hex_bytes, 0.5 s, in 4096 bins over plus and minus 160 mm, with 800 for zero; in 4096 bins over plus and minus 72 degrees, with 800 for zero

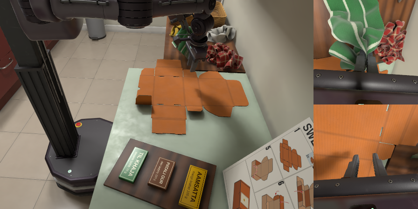R 159 535 830, -5 98 18, -25 -19 95, 30. L 165 501 1116, 45 89 -3, 89 -45 -6, 4. Base. Camera 641, 1 68 74, 100 -1 0

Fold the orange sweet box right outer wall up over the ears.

7FE80E80C800800800BB17F58177F5800800800FFF800800800
